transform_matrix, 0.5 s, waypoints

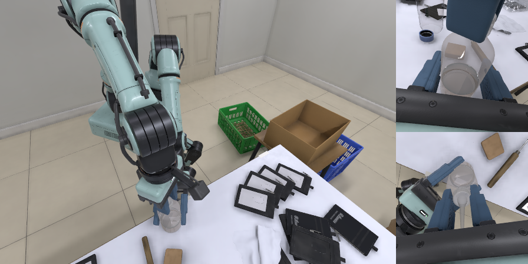R 188 -486 123, 0 0 -100, -16 -99 0, 27. L 189 -495 43, 22 -93 -29, -97 -23 -1, 57. Camera 302 -672 535, -16 71 -68, 97 23 0
right matrix: 0.987 -0.162 0.005 0.188 -0.162 -0.987 0.001 -0.486 0.004 -0.001 -1.000 0.123; gripper: 0.027
left matrix: 0.060 -0.973 0.222 0.189 -0.283 -0.230 -0.931 -0.495 0.957 -0.007 -0.290 0.043; gripper: 0.057

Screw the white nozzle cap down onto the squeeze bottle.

right matrix: 0.984 -0.179 -0.004 0.187 -0.179 -0.984 -0.002 -0.486 -0.003 0.003 -1.000 0.122; gripper: 0.058
left matrix: 0.064 -0.969 0.238 0.190 -0.282 -0.246 -0.927 -0.495 0.957 -0.007 -0.289 0.042; gripper: 0.086
